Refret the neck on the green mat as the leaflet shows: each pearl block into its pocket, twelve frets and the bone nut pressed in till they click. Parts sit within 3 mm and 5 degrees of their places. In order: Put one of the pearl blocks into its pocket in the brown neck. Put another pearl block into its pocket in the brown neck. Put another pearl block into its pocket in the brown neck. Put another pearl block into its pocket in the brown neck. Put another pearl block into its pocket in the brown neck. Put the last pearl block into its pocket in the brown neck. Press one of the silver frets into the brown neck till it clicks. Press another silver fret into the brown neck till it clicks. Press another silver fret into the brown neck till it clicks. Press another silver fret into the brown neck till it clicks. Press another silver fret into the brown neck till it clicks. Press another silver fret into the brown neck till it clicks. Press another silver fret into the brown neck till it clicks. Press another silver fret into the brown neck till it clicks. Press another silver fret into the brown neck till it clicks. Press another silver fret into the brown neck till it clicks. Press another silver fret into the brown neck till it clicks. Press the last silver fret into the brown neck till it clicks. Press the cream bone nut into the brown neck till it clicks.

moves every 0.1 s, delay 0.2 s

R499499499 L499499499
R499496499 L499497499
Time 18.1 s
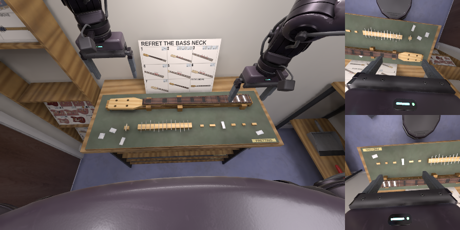C558 R567596326500600500400500494110e606502265 L453578336500600500400500494110e411497272 E497557

R499490499e498491502 L499490498e502492502
R500483498e499483503 L499483498e501484502
R500481498e499480504 L500481498e501480503
R499486498e498484504 L500486498e501486503
R499493499 Le502494503
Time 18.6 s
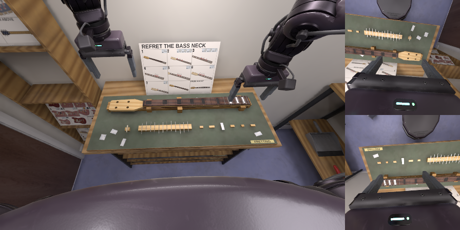C558 R567596326500600500400500494110e606502265 L453578336500600500400500494110e411497272 E497557

hold
hold
hold
L499498498
hold
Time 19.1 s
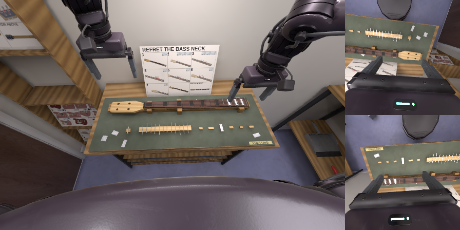C558 R567596326500600500400500494110e606502265 L453578336500600500400500494110e411497272 E497557

B501495500
B502486499
B503476498
B504467497
B506459496
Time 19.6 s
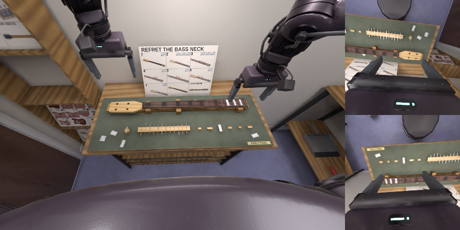C558 R568596326501600500400501494110e608502266 L453578336500600500400500494110e413497273 E497557

B507452496
B507448496
B507445496
B508444495
B508444495
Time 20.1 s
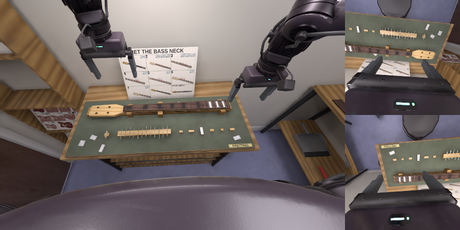C558 R567596326500600500400500494110e603502265 L453578336500600500400500494110e408497272 E497557

B507447496
B506450496
B506456496
B505463497
B504472498
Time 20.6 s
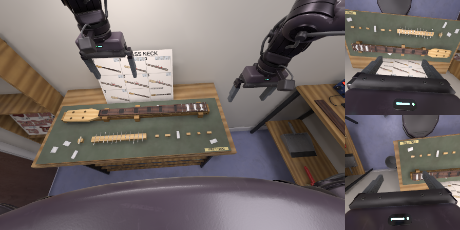C558 R567596326500600500400500494110e602502264 L453578335500600500400499494110e407497271 E497557

B503480499
B501490499
hold
hold
hold
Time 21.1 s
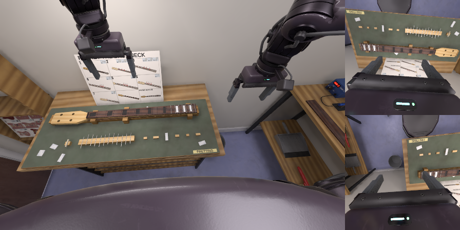C558 R566596326500600500400500494110e604502265 L452578335500600500400500494110e409497272 E497557

hold
hold
E503500
E520497
L498499498 E547493
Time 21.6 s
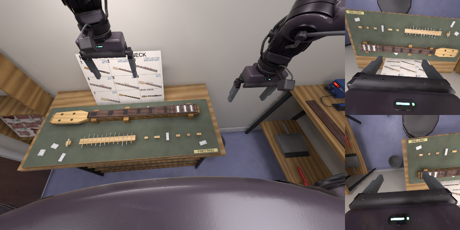C558 R567596326500600500400500494110e606502265 L453578336500600500400500494110e411497273 E497557

E568490
E570490
E550493
hold
hold
